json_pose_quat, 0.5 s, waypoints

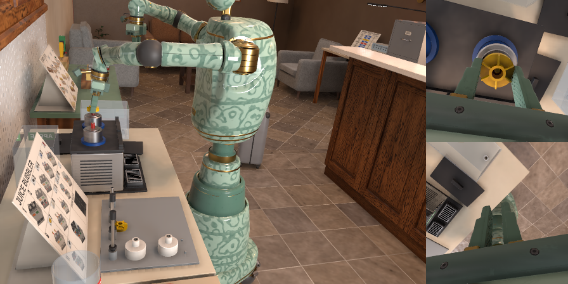R 360 -383 430, 0 1 -100, -57 -82 0, 14. L 554 -18 261, 19 -1 -98, 1 -100 1, 42. Base. Camera 528 1486 762, -28 -88 -38, -96 26 10
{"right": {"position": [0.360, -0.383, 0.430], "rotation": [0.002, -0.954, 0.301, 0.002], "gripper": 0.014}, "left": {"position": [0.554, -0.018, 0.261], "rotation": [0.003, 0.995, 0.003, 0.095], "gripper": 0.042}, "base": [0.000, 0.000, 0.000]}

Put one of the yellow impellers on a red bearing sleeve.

{"left": {"position": [0.554, -0.018, 0.244], "gripper": 0.032}}
